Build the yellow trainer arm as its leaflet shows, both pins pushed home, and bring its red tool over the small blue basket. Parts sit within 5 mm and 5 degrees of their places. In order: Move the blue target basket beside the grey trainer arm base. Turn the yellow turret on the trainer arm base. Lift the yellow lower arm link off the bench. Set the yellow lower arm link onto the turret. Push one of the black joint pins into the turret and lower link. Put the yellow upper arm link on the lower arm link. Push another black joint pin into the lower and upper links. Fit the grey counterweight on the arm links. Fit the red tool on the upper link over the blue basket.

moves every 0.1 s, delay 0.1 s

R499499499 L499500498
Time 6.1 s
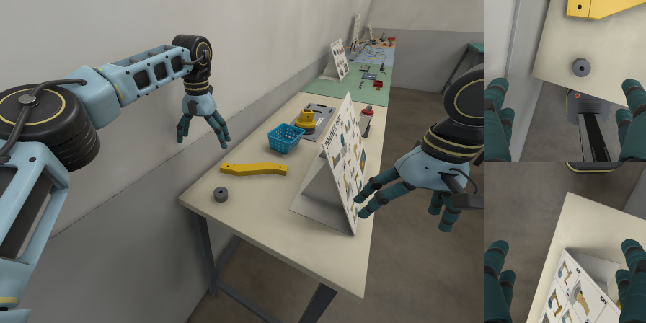C538 R574578315500600500402500522112t519434631i519566631m481566631r481434631e616534252 L472578380500600500598500478112t519566631i519434631m481434631r481566631e436535313 E512538

R499497499
R500493499
R500482499
R499467499 L500499499
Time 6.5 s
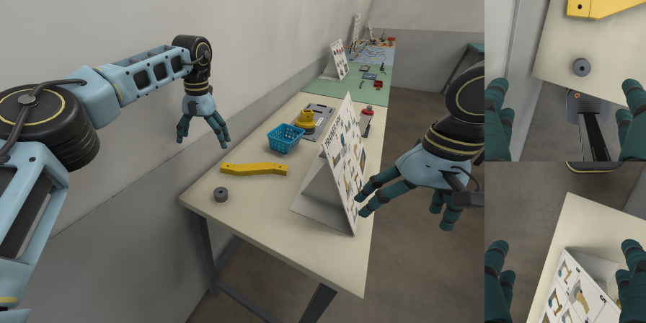C538 R574575315500600500402500522112t519434631i519566631m481566631r481434631e616533252 L472578380500600500598500478112t519566631i519434631m481434631r481566631e436535313 E512538

R499453498
R499445498e487479505
R499448499e486479505
R499458499
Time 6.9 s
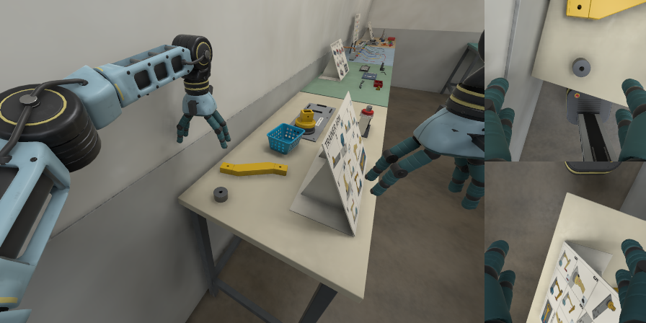C538 R574560315500600500402500522112t519434631i519566631m481566631r481434631e613529253 L472578380500600500598500478112t519566631i519434631m481434631r481566631e436535313 E512538

R499472499
R500485499
hold
hold
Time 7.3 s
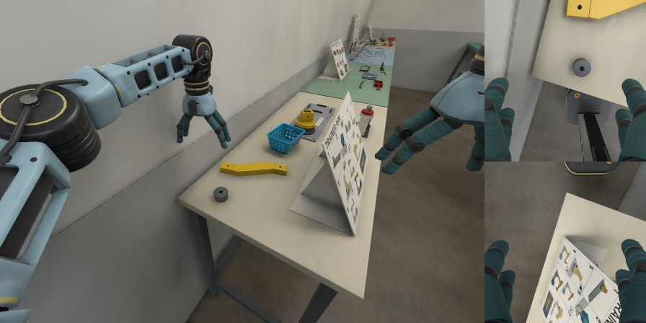C538 R574550315500600500402500522112t519434631i519566631m481566631r481434631e610524254 L473578380500600500598500478112t519566631i519434631m481434631r481566631e437535313 E512538

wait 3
R499500498
hold
R499499498
R499499498
hold
hold
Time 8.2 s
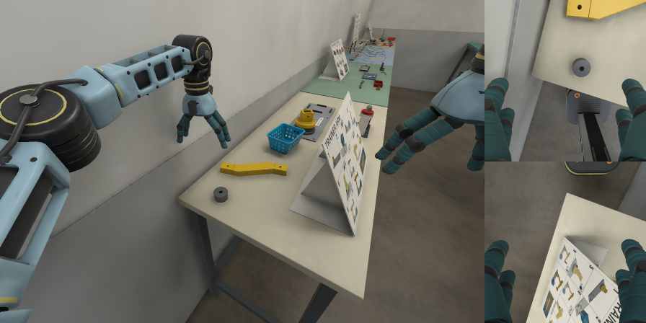C538 R573550315500600500402500522112t519434631i519566631m481566631r481434631e610524254 L472578380500600500598500478112t519566631i519434631m481434631r481566631e436535313 E512538

hold
B499496503
B498486511
B496473521
B494461531
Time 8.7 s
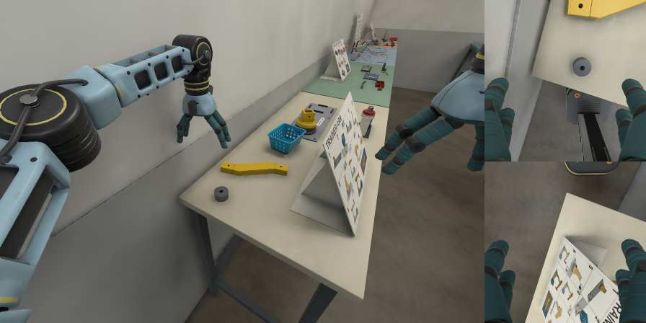C538 R574550314501600500402501522112t519434631i519566631m481566631r481434631e613524254 L473578380500600500598500478112t519566631i519434631m481434631r481566631e439535311 E512538

B492452538
B491445543
B492443545
B492445544
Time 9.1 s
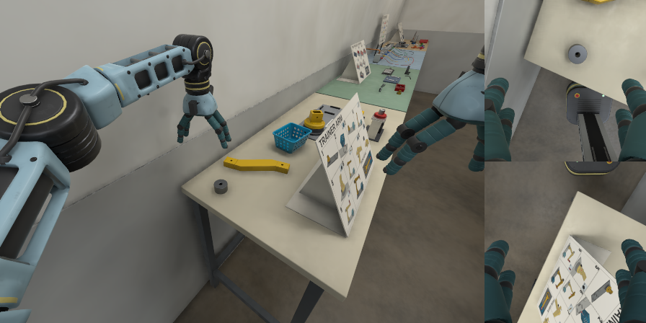C538 R574550314500600500402500522112t519434631i519566631m481566631r481434631e612524255 L473578380500600500598500478112t519566631i519434631m481434631r481566631e438535311 E512538

L499501500 B493450540
B494458533
B495469525
B497482515
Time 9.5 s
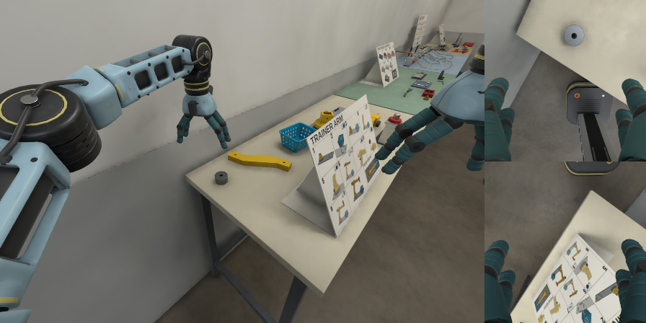C538 R573550315500600500402500522112t519434631i519566631m481566631r481434631e610524255 L472578380500600500598500478112t519566631i519434631m481434631r481566631e436535313 E512538

B499491507
B501489508
B503478518
B506465530
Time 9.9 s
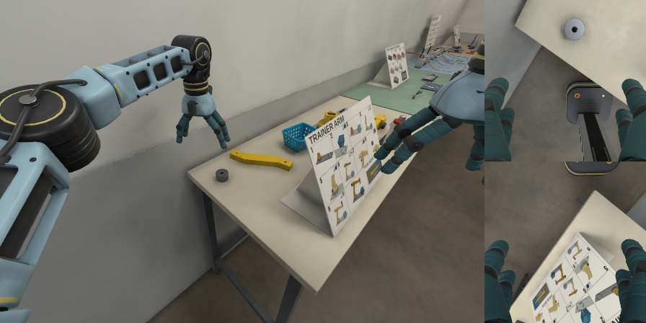C538 R574550315501600500402501522112t519434631i519566631m481566631r481434631e613524255 L473578380500600500598499478112t519566631i519434631m481434631r481566631e439535312 E512538

B508454538
B509447543
B509445546
B509446545
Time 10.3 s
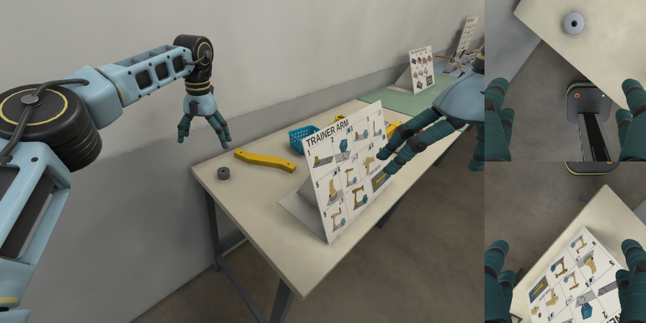C538 R574550315500600500402500522112t519434631i519566631m481566631r481434631e612524256 L473578380500600500598500478112t519566631i519434631m481434631r481566631e437535312 E512538

B508451541
B507459535
B505470526
B502483514
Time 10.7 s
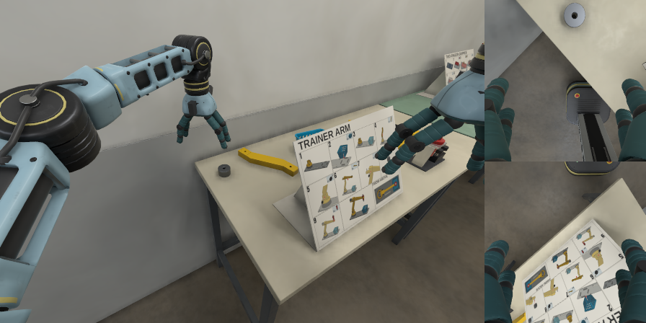C538 R573550315500600500402500522112t519434631i519566631m481566631r481434631e610524255 L472578380500600500598500478112t519566631i519434631m481434631r481566631e436535313 E512538

B501492506
B503489510
B507476520
B511463530
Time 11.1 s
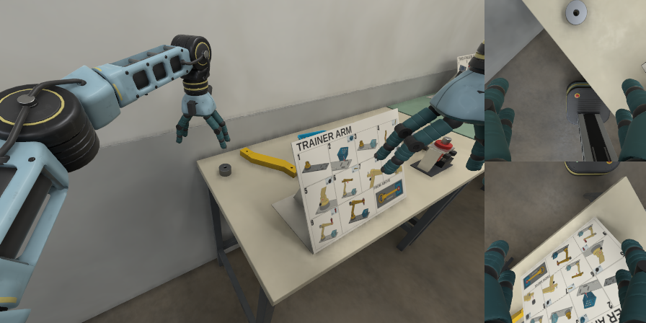C538 R573550315500600500402500522112t519434631i519566631m481566631r481434631e611524254 L472578380500600500598500478112t519566631i519434631m481434631r481566631e437535313 E512538

B515453538
B517447544
B517444546
B517446545
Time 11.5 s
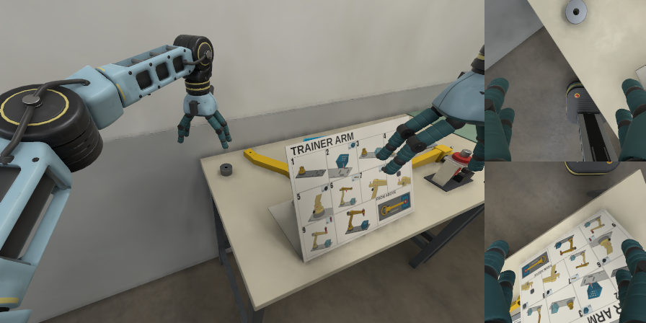C538 R574550315500600500402500522112t519434631i519566631m481566631r481434631e612524256 L473578380500600500598500478112t519566631i519434631m481434631r481566631e437535313 E512538

B515452541
B512460533
B509471524
B505484513
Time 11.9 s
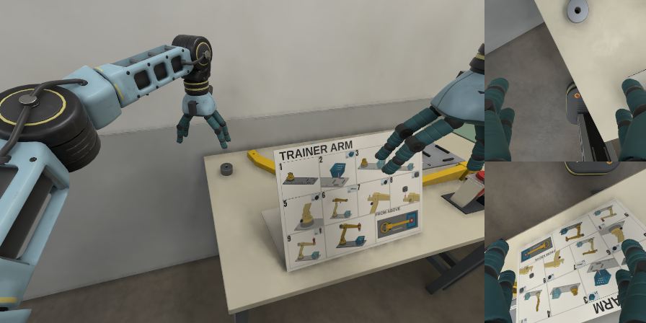C538 R573550315500600500402500522112t519434631i519566631m481566631r481434631e609524254 L472578380500600500598500478112t519566631i519434631m481434631r481566631e435535313 E512538

B502492507
B504487511
B509474523
B513461534
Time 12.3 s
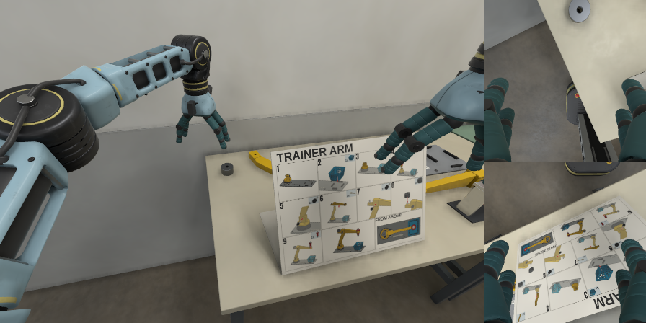C538 R574549314501600500402501522112t519434631i519566631m481566631r481434631e614524256 L473578380501600500598499478112t519566631i519434631m481434631r481566631e440535313 E512538

B517452542
B519446547
B519445548
B518448546
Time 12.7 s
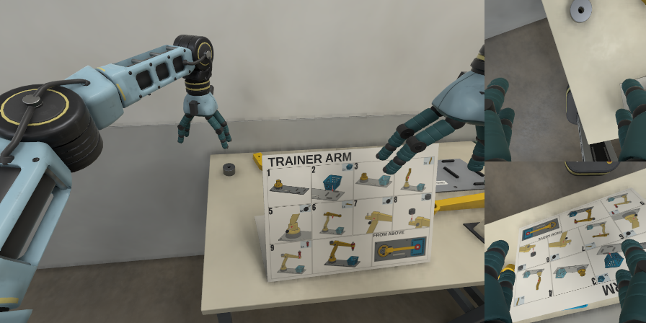C538 R574550315500600500402500522112t519434631i519566631m481566631r481434631e610525254 L473578380500600500598500478112t519566631i519434631m481434631r481566631e436535314 E512538

B516456540
B512466530
B507478519
B503490509
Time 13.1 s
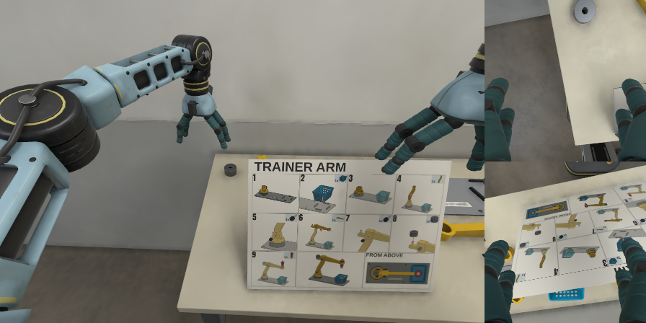C538 R573550314500600500402500522112t519434631i519566631m481566631r481434631e609524254 L472578380500600500598500478112t519566631i519434631m481434631r481566631e435535313 E512538

B504490511
B509479523
B516465538
B520455549
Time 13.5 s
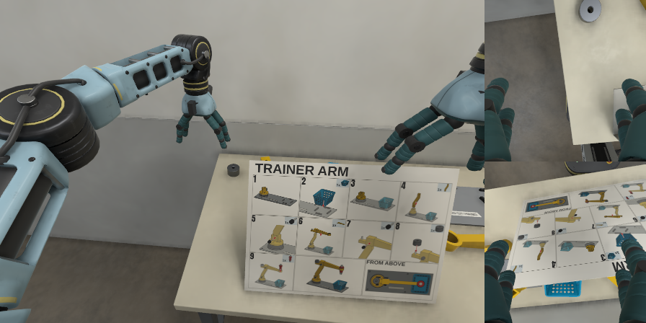C538 R574549315501600500402501522112t519434631i519566631m481566631r481434631e615524257 L473578380501600500598499478112t519566631i519434631m481434631r481566631e440535314 E512538

B523450554
B523451554
B520456549
B515466539
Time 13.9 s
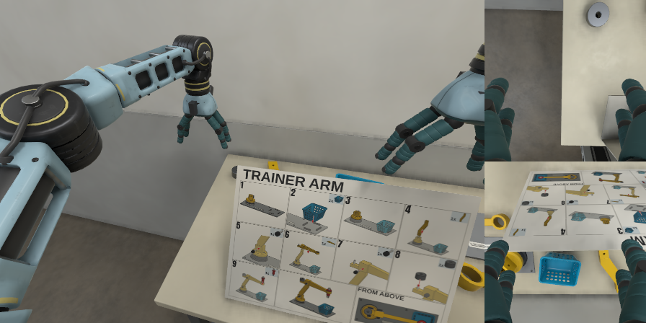C538 R573550315499600500402500522112t519434631i519566631m481566631r481434631e610524256 L472578380499600500598501478112t519566631i519434631m481434631r481566631e435535313 E512538

B509479524
B505491511
B508493513
B516486529
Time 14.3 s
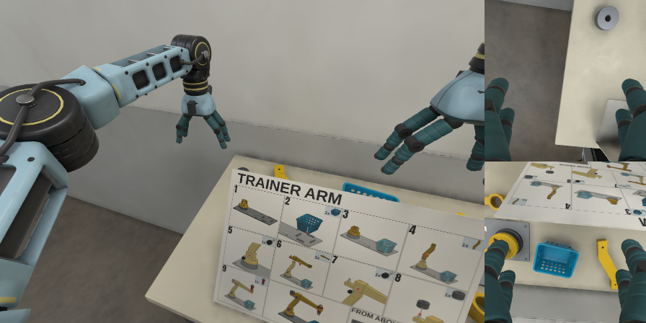C538 R573550314500600500402500522112t519434631i519566631m481566631r481434631e610524256 L472578380500600500598500478112t519566631i519434631m481434631r481566631e435534313 E512538

B526477546
B533471556
B535469560
B532472556
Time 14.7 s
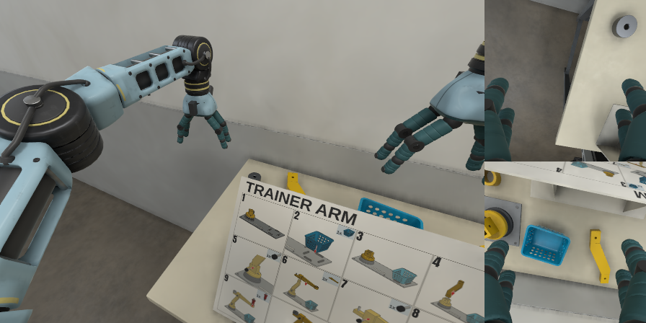C538 R574550315500600500402500522112t519434631i519566631m481566631r481434631e611524259 L473578381500600500598500478112t519566631i519434631m481434631r481566631e437535314 E512538

B526477546
B517485530
hold
hold
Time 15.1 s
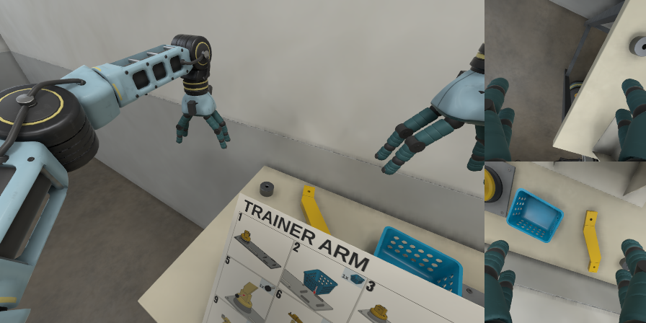C538 R573550314500600499402500522112t519434631i519566631m481566631r481434631e609524253 L472578380500600500598500478112t519566631i519434631m481434631r481566631e435534312 E512538

B500500500
Rt500498499i500503499m500503499r500497499
Rt500490495i500511495m500511495r500489495
Rt500480489i500520489m500520489r500480489
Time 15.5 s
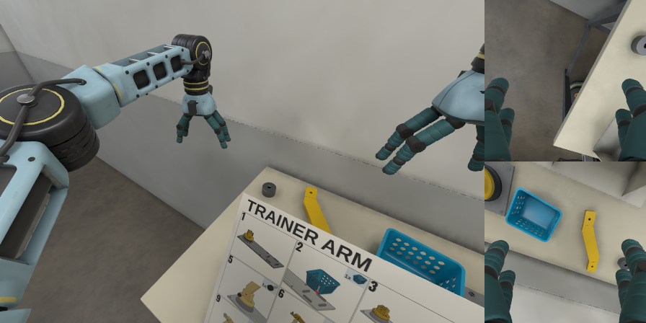C538 R573550315500600500402500522112t519433631i519567631m481567631r481433631e610524255 L473578380500600500598500478112t519566631i519434631m481434631r481566631e437535314 E512538

Rt500476484i500524484m500524484r500476484
Rt500481486i500520485m500520485r500480485
hold
hold
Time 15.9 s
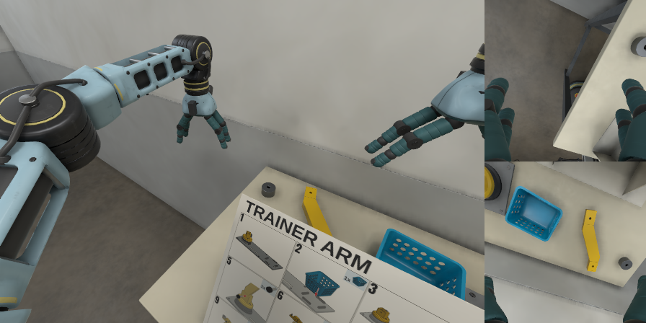C538 R573550314500600500402500522112t519408615i519591616m481591616r481409616e610524254 L472578380500600500598500478112t519566631i519434631m481434631r481566631e436535313 E512538

hold
Rt500501501i500499501m500499501r500501501
R502502498500498500500t500513509i500487509m500487509r500513509
R505506497500494500500
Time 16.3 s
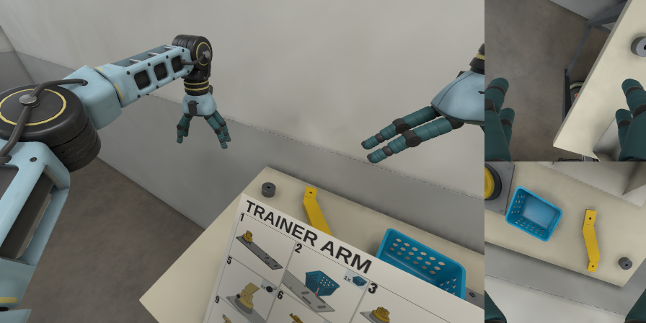C538 R573550315500600500402500521112t519407614i519593614m481593614r481407614e610525254 L472578380500600500598500478112t519566631i519434631m481434631r481566631e436535313 E512538

R516518494500484500500t500512507i500488507m500488507r500512507
R528532492500473500500t500503501i500493504m500493504r500507504
R539546489500462500500t500501500i500499500m500499500r500501500
R543555487500455500500t500501501i500499501m500499501r500501501e525534474
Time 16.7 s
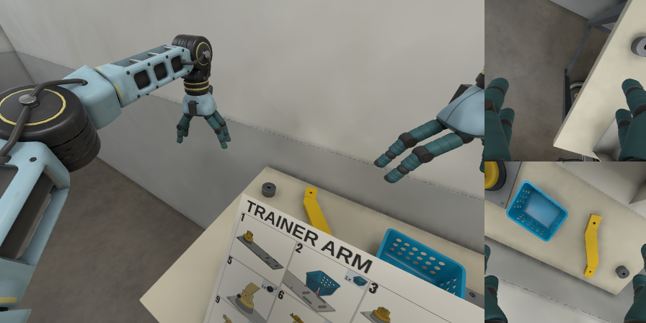C538 R580558313500600500400500498112t519420622i519580623m481580623r481420623e617532249 L473578380500600500598500478112t519566631i519434631m481434631r481566631e437535313 E512538

R540562487500452500500e522534472
R533565488500452499500t500501501e518532473
R522564490500460499500e512526480
R513558493500470499500
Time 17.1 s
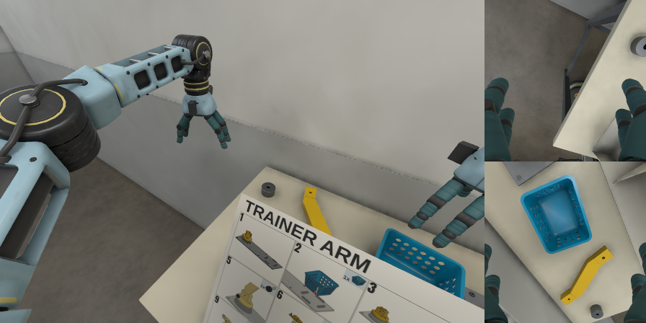C538 R594581309500600500418500443112t519421623i519579623m481579623r481421623e624544239 L472578380500600500598500478112t519566631i519434631m481434631r481566631e436535313 E512538

R506545496500483500500
R502531498501492500500
R500517499
R499508499
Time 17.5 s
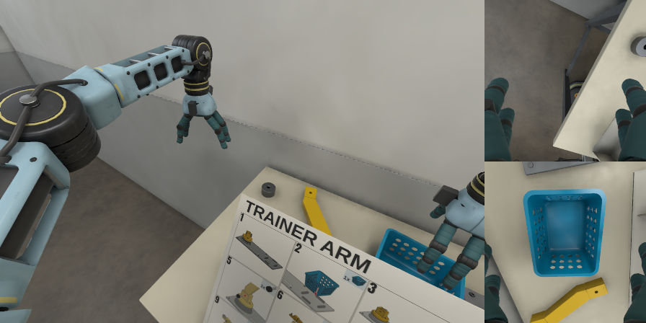C538 R597596308500600500432499427112t519421623i519579623m481579623r481421623e625548237 L472578380500600500598500478112t519566631i519434631m481434631r481566631e436535313 E512538

hold
hold
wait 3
R499501499
R499504499
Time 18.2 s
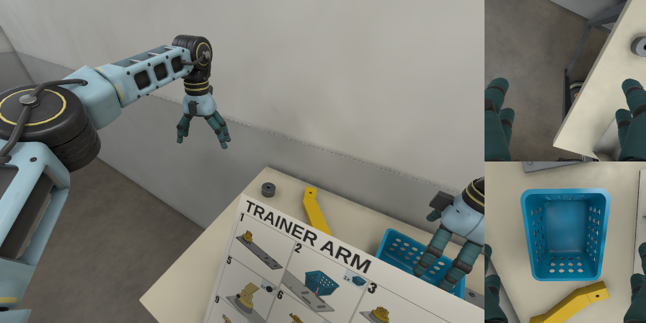C538 R597598308500600500432500427112t519421623i519579623m481579623r481421623e625549237 L472578380500600500598500478112t519566631i519434631m481434631r481566631e436535313 E512538

R499511498
R500518498
R500525498
R499528499
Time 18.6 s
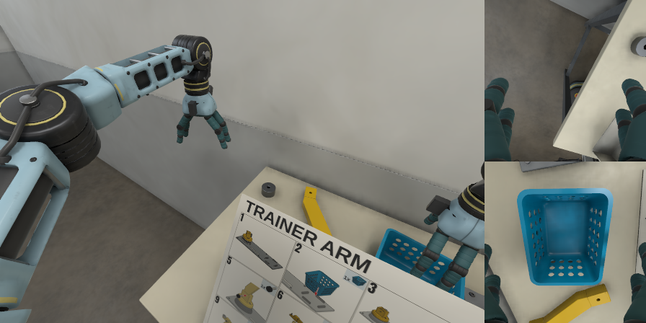C538 R597603308500600500432500427112t519421623i519579623m481579623r481421623e625550236 L472578380500600500598500478112t519566631i519434631m481434631r481566631e436535313 E512538

R499528499
R499525499
R499518499500500500500
R499512499
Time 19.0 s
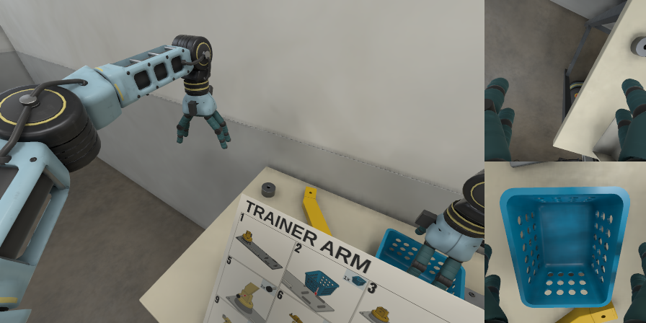C538 R597613308500600500432500427112t519421623i519579623m481579623r481421623e626553237 L472578380500600500598500478112t519566631i519434631m481434631r481566631e436535313 E512538

hold
hold
R499500499
hold
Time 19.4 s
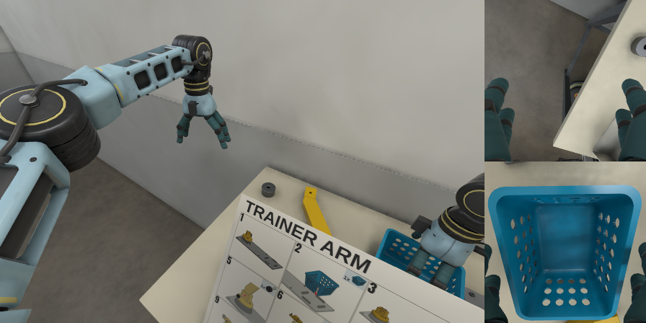C538 R597615308500600500432500427112t519421623i519579623m481579623r481421623e626553237 L472578380500600500598500478112t519566631i519434631m481434631r481566631e436535313 E512538

hold
Rt500513508i500486508m500486508r500514508
hold
Rt500513506i500486506m500486506r500514506
Rt500513502i500487502m500487502r500512502
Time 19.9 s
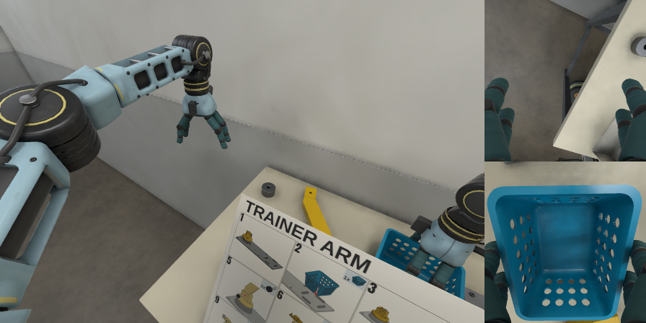C538 R597615308500600500432500427112t519433630i519567630m481567630r481433630e626553237 L472578380500600500598500478112t519566631i519434631m481434631r481566631e436535313 E512538

Rt500512501i500489501m500489501r500510501
Rt500503502i500493503m500493503r500506503
Rt500508504i500483506m500483506r500515505
Rt500515505i500473507m500473507r500525506
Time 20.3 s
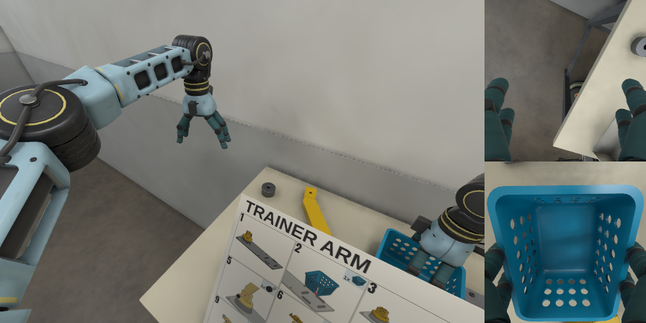C538 R597615308500600500432500427112t519436631i519565630m481565630r481436630e626553237 L472578380500600500598500478112t519566631i519434631m481434631r481566631e436535313 E512538

Rt500518504i500472505m500472505r500528505
Rt500518504i500473505m500473505
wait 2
R500496499 L497504497500501499500
R500491499 L494510495500503497500
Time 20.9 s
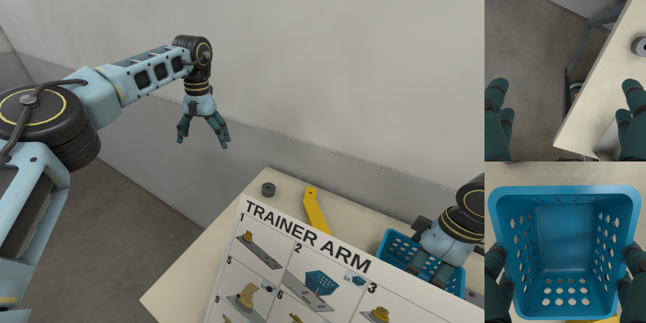C538 R597615308500600500432500427110t519437631i519563631m481563631r481437631e626553237 L472578380500600500598500478112t519566631i519434631m481434631r481566631e436535313 E512538

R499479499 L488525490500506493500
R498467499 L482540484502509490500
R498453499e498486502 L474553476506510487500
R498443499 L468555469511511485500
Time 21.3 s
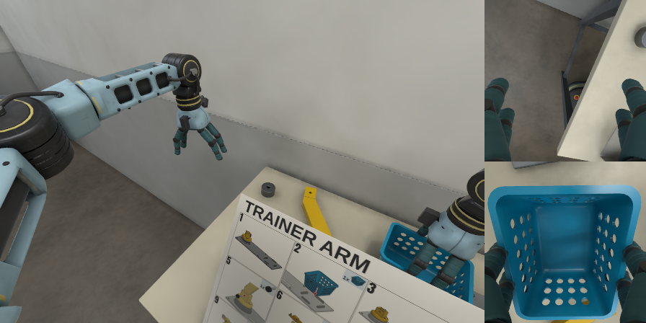C538 R597605307500600500432500427110t519437631i519563631m481563631r481437631e625551236 L467591376510599502595491469112t519566631i519434631m481434631r481566631e418540310 E512538

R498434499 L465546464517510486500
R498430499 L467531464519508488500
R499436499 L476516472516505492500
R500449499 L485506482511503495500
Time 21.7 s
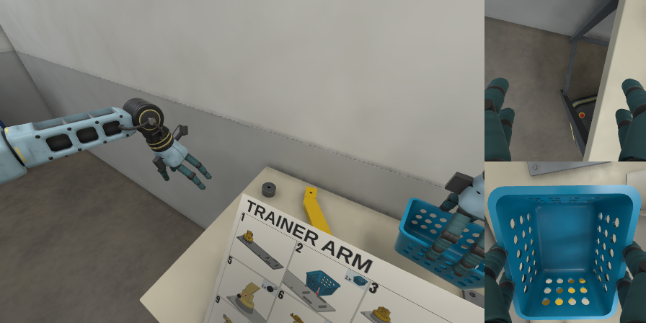C538 R597583308500600500432500427110t519437631i519563631m481563631r481437631e625546237 L458603366524595519589486457112t519566631i519434631m481434631r481566631e397547299 E512538

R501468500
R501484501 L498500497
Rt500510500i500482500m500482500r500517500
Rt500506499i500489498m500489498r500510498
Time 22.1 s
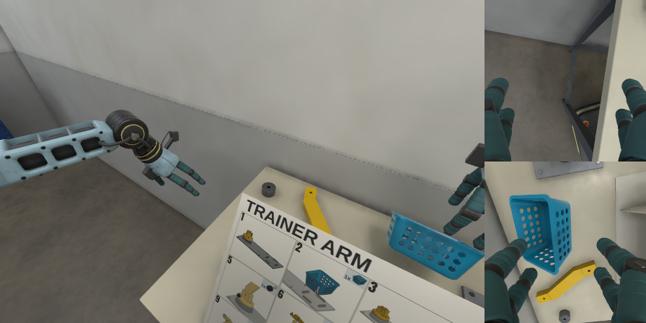C538 R597573308500600500432500427067t519454635i519538636m481538636r481463636e623542240 L455604363527593525588486455112t519566631i519434631m481434631r481566631e389550291 E512538

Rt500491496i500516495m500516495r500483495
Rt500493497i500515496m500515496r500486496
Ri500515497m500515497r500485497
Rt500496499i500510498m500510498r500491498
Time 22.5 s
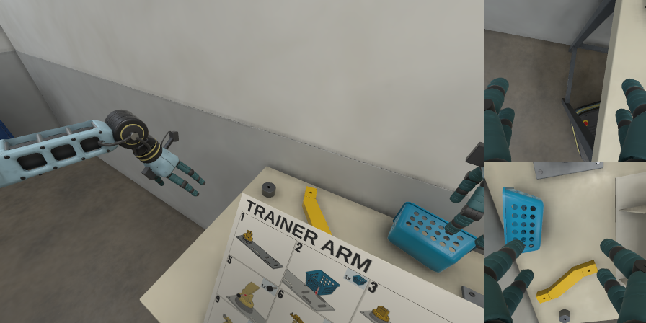C538 R597572308500600500432500427082t519450632i519548632m481548632r481452632e623542240 L455604363527593525588486455112t519566631i519434631m481434631r481566631e389550291 E512538

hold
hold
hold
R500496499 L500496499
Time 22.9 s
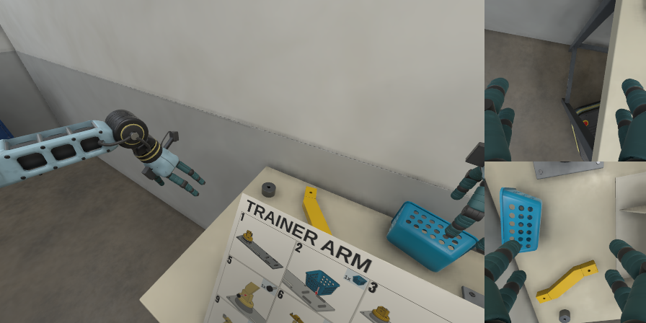C538 R597572308500600500432500427091t519446631i519554631m481554631r481447631e623542240 L455604363527593525588486455112t519566631i519434631m481434631r481566631e389550291 E512538

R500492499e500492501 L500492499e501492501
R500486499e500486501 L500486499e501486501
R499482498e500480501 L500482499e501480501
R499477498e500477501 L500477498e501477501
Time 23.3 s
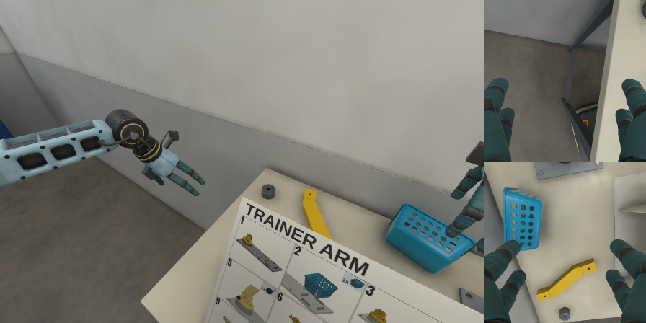C538 R597572308500600500432500427092t519446631i519554631m481554631r481447631e623542240 L455604363527593525588486455112t519566631i519434631m481434631r481566631e389550291 E512538

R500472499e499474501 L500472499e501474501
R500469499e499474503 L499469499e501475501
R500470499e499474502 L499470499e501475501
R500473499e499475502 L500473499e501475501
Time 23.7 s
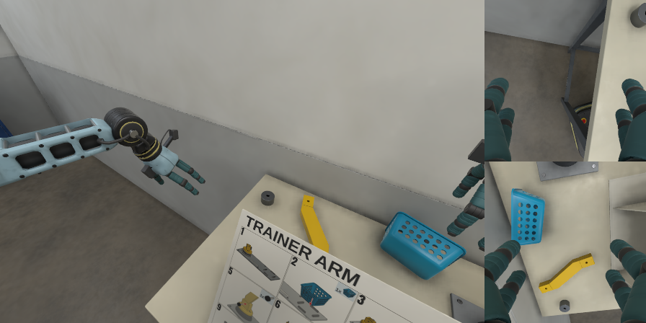C538 R597571308500600500432500427092t519446631i519554631m481554631r481447631e623541241 L455603363527593525588486455112t519566631i519434631m481434631r481566631e389550291 E512538

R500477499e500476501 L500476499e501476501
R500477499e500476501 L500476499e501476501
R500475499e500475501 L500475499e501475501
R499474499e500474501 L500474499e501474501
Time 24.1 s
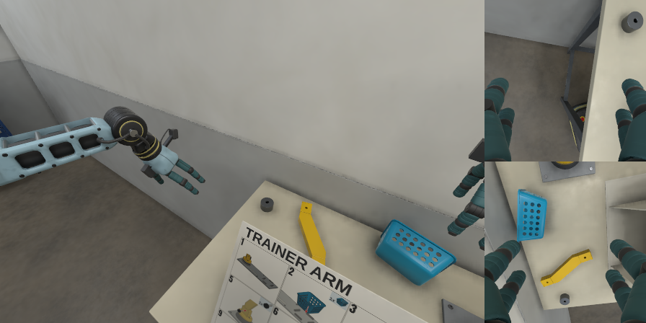C538 R597571308500600500432500427092t519446631i519554631m481554631r481447631e623541240 L455603363527593525588486455112t519566631i519434631m481434631r481566631e389550291 E512538

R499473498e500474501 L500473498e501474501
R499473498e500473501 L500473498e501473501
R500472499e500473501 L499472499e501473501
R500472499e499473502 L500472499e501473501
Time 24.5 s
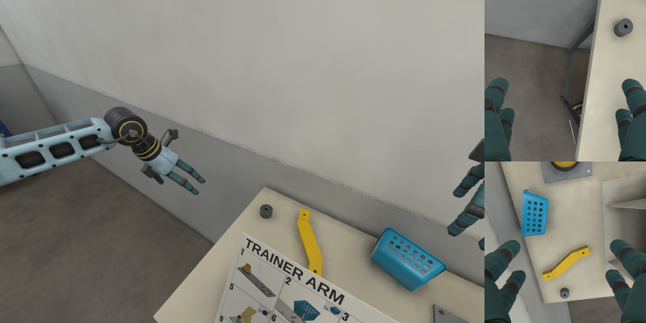C538 R597571308500600500432500427092t519446631i519554631m481554631r481447631e623541240 L455603363527593525588486455112t519566631i519434631m481434631r481566631e389550291 E512538

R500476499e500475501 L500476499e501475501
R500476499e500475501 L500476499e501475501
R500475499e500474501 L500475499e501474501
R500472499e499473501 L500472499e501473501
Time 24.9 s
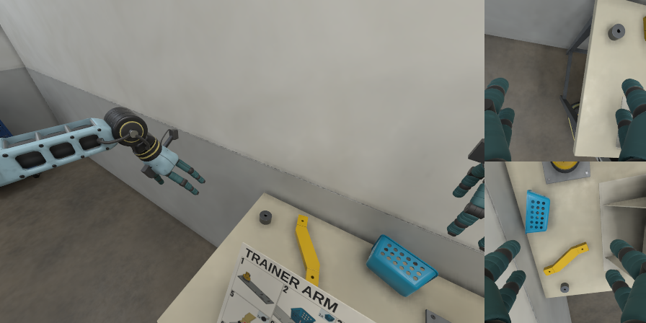C538 R597571308500600500432500427092t519446631i519554631m481554631r481447631e623541240 L455603363527593525588486455112t519566631i519434631m481434631r481566631e389550291 E512538

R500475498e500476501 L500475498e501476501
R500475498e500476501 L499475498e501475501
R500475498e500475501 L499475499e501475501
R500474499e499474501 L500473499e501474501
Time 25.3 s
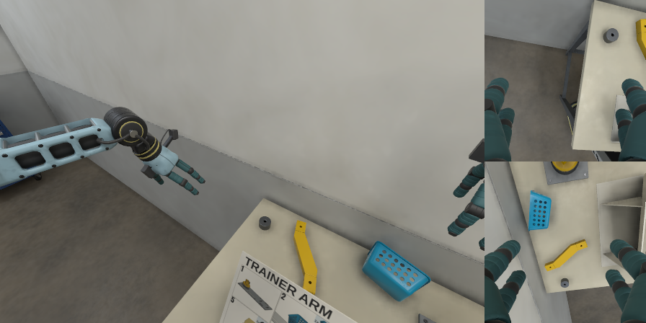C538 R597571308500600500432500427092t519446631i519554631m481554631r481447631e623541240 L455603363527593525588486455112t519566631i519434631m481434631r481566631e389550291 E512538

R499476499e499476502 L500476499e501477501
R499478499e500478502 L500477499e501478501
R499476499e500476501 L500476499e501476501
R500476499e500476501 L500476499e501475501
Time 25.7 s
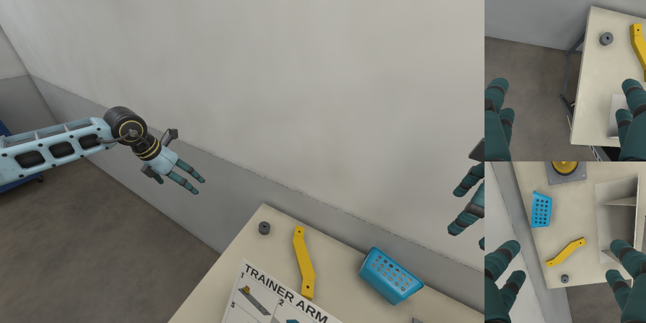C538 R596571308500600500432500427092t519446631i519554631m481554631r481447631e623541240 L455603363527593525588486455112t519566631i519434631m481434631r481566631e389550291 E512538

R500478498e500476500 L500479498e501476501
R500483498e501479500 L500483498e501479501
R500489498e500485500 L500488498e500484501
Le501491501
